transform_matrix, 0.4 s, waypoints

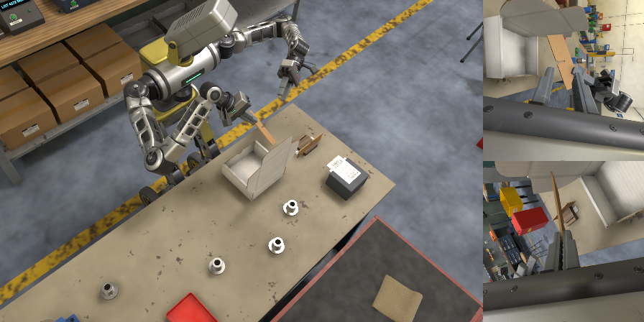R 424 11 261, 50 55 -67, -31 -61 -73, 2. L 423 165 283, 41 -86 -31, -19 -42 89, 28. Base. Camera 1026 -787 1429, -35 45 -82, 71 70 8
right matrix: 0.811 -0.309 0.496 0.424 -0.570 -0.607 0.554 0.011 0.130 -0.732 -0.668 0.261; gripper: 0.002
left matrix: 0.893 -0.192 0.406 0.423 0.301 -0.416 -0.858 0.165 0.334 0.889 -0.314 0.283; gripper: 0.028
base: 0.000 0.000 0.000

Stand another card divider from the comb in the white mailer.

right matrix: 0.808 -0.184 0.560 0.421 -0.430 -0.833 0.347 -0.015 0.403 -0.521 -0.752 0.230; gripper: 0.000
left matrix: 0.792 -0.564 0.232 0.453 -0.062 -0.453 -0.889 0.205 0.607 0.690 -0.394 0.238
